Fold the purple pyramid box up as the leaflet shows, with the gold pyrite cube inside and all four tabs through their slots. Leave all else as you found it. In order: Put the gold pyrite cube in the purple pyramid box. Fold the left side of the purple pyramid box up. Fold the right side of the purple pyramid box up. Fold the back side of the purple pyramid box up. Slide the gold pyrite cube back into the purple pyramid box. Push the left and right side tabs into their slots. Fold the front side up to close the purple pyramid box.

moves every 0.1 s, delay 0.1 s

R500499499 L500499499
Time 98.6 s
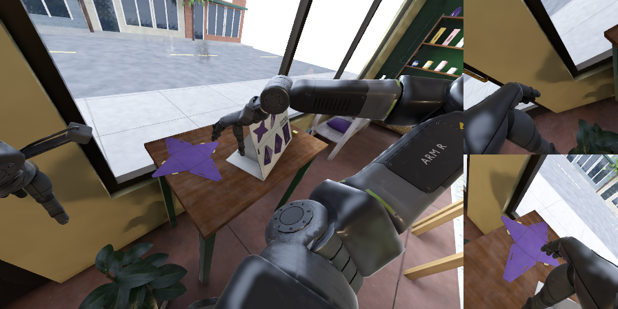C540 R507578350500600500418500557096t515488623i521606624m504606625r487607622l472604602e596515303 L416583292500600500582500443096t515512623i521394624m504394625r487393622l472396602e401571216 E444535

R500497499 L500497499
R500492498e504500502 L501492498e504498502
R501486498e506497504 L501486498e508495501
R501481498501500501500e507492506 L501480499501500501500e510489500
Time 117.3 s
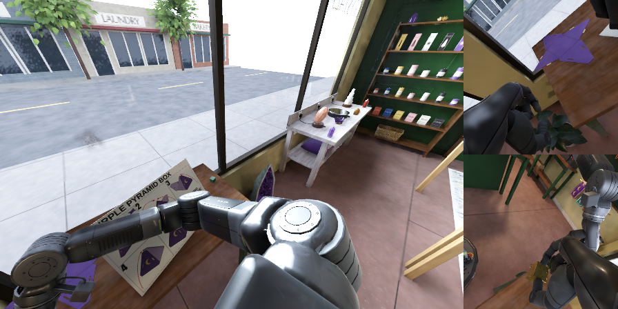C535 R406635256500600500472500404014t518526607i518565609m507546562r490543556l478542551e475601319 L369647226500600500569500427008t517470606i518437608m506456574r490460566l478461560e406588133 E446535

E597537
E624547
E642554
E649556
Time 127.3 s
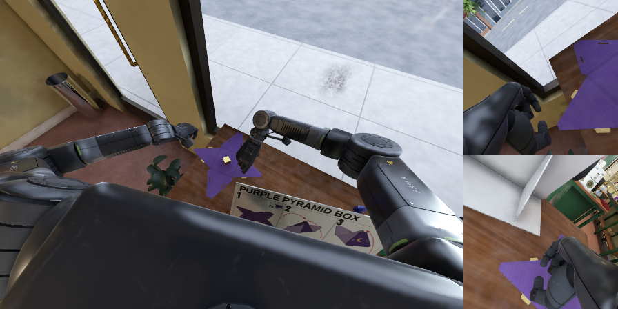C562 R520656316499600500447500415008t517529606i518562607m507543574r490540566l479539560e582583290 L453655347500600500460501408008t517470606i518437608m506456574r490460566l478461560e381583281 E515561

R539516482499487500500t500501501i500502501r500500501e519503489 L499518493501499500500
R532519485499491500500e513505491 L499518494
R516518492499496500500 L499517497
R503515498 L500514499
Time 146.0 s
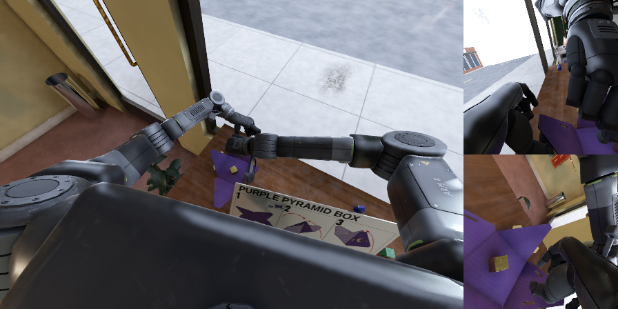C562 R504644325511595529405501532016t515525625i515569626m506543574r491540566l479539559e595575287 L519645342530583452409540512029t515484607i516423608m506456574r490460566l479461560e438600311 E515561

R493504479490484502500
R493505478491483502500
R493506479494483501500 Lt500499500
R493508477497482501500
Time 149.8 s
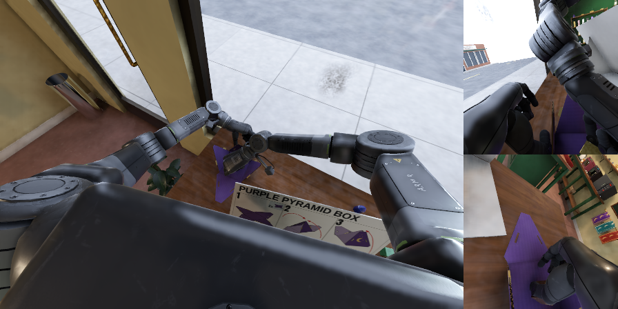C562 R501662313493599514411500455016t514524624i515568625m506543574r491540566l479539559e586580290 L517648336535578448409542502029t516484607i516423608m506456574r490460566l479461560e432605306 E515561

R501500498512500494500t500499500 L501498493500503500500
R500500497515500492500t501501500e495481510 L499498491
R500501496517500492500t501502499e495490506 L497498490
R500501496517500492500e498504499 L495500489
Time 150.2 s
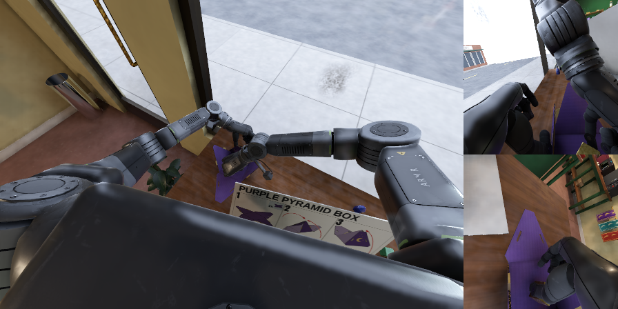C561 R500661313500596528411513456018t514523625i515569626m506543574r491540566l479539559e585574293 L517647334533578447409542504029t516484607i516423608m506456574r490460566l479461560e432605306 E515561

R500501498515500493500e500514495 L495500489t500500499
R501501500509501495500 L496500491
R502502501504501498500 L497500493
Ri500502500 L499499498
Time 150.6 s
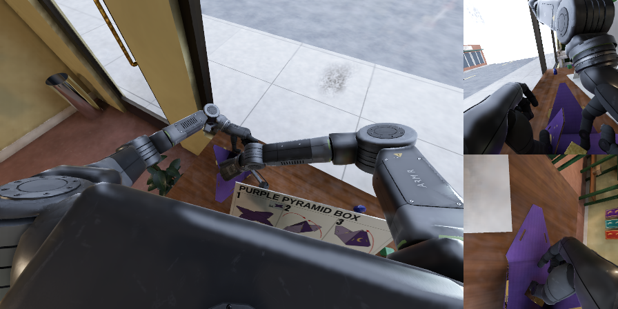C561 R500660312507588546413528459016t515525624i515568625m506543574r491540566l479539559e585577292 L515647329533578447409542504029t516483607i516423608m506456574r490460566l479461560e428606304 E515561

L502498502t501501500
L508495513503501501500
L513493525507502502500t501501500
L517490535509502503500t501501500
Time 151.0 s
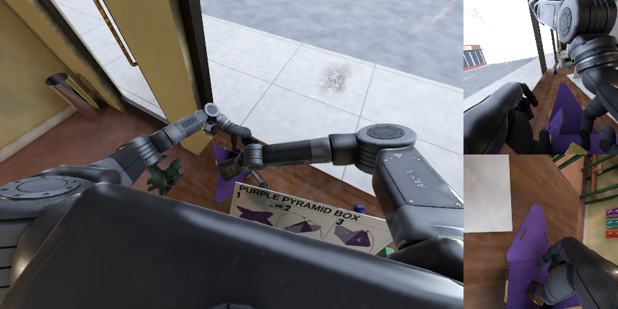C561 R500661312507588547413529460016t515525624i515568625m506543574r491540566l479539559e586577292 L516647331533579448409541505029t516483607i516423608m506456574r490460566l479461560e429605305 E515561

L517487538509501504500
Ri500503501 L512479534510500506500e518475522
L504472527510497508500
R503501503 L494474519509494509500
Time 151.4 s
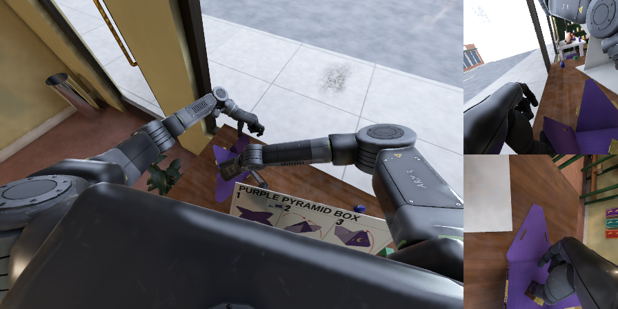C562 R500661312507588547413529460016t515525624i515568625m506543574r491540566l479539559e585577291 L522641347527587458407535512029t516484607i516423608m506456574r490460566l479461560e440597314 E515561

R504502505 L487481511508491508500
R507502509 L480487507506488507500
R509502512 L474490506505485506500
R510502514 L467493507504484505500
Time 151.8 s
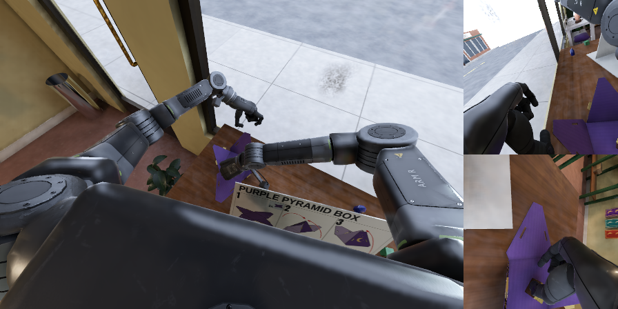C561 R501660314507588547413529460016t515525624i515569626m506543574r491540566l479539559e586576292 L517633354520594471402522503029t516484607i516423608m506456574r490460566l479461560e431591317 E515561

R510502513 L461495508504484505500
R509502510 L455496509504484506500e457488487
R507502507i500501500 L454497508504486506500e459486486
R505502504 L470498504502491503500
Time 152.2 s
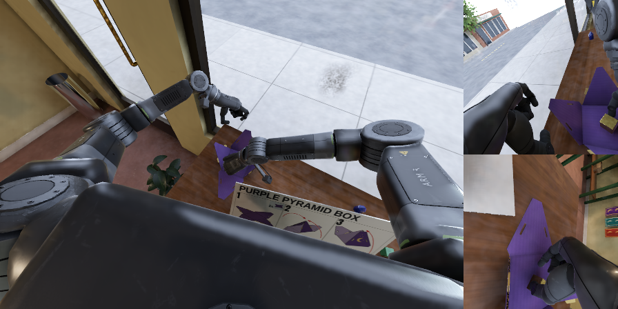C562 R504660319507588547413528460016t515525624i515570626m506543574r491540566l479539559e587574292 L500631358518597482403514480029t516484607i516423608m506456574r490460566l479461560e413588311 E515561

Ri500500501
Ri500500501
hold
hold
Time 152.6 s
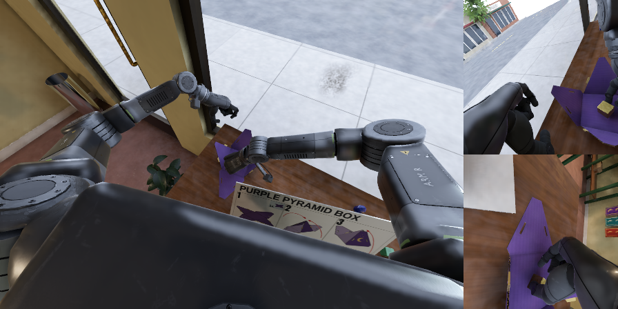C561 R505660320507588547413529460016t515525624i515569626m506543574r491540566l479539559e587574292 L493631359517597485405512473029t516484607i516423608m506456574r490460566l479461560e406586309 E515561

hold
R502490499495500500500 L489500489500494502500t500494500i501506500
R502477498490499502500i500500499 L479501479500488503500t501489500i502511500
R502467498488498504500 L476502475501486502500t501488500i502512500
